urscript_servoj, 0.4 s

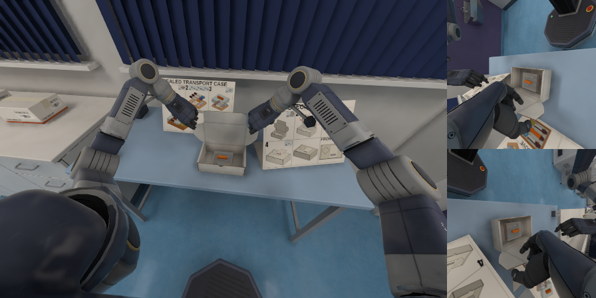R joints 5 86 -62 54 88 -85 -99, 603 49 218, 56 11 -82, -63 70 -33, 23, tips 15 21 124, 15 73 125, 6 43 74, -10 40 66, -21 39 59. L joints 55 74 -49 78 85 -102 -106, 545 333 218, 56 12 -82, 30 89 33, 23, tips 15 -20 124, 15 -73 125, 6 -43 74, -10 -41 66, -21 -39 60. Torso joints 586. Base. Head 19 46. Camera 110 28 598, 65 23 -73, 33 -94 0
servoj([0.0872, 1.4999, -1.0805, 0.9448, 1.5295, -1.4753, -1.7299]) # right
rq_move(195) # right
set_thumb([0.015, 0.021, 0.124]) # right
set_index([0.015, 0.073, 0.125]) # right
set_middle([0.006, 0.043, 0.074]) # right
set_ring([-0.010, 0.040, 0.066]) # right
set_little([-0.021, 0.039, 0.059]) # right
servoj([0.9598, 1.2850, -0.8551, 1.3558, 1.4834, -1.7747, -1.8489]) # left
rq_move(194) # left
set_thumb([0.015, -0.020, 0.124]) # left
set_index([0.015, -0.073, 0.125]) # left
set_middle([0.006, -0.043, 0.074]) # left
set_ring([-0.010, -0.041, 0.066]) # left
set_little([-0.021, -0.039, 0.060]) # left
set_torso([0.586])
set_base([0.000, 0.000, 0.0000])
set_head([0.3344, 0.8092])

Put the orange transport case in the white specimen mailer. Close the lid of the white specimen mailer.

servoj([-0.0159, 1.4888, -1.0805, 0.7731, 1.5067, -1.4175, -1.8165]) # right
set_thumb([0.015, 0.020, 0.124]) # right
set_index([0.016, 0.074, 0.125]) # right
set_middle([0.005, 0.043, 0.075]) # right
set_ring([-0.010, 0.040, 0.067]) # right
set_little([-0.021, 0.039, 0.060]) # right
servoj([0.8838, 1.2671, -0.8835, 1.2755, 1.4326, -1.7074, -1.8778]) # left
rq_move(193) # left
set_middle([0.006, -0.044, 0.074]) # left
set_ring([-0.010, -0.041, 0.067]) # left
set_little([-0.021, -0.039, 0.059]) # left
set_base([0.000, 0.000, 0.0001])
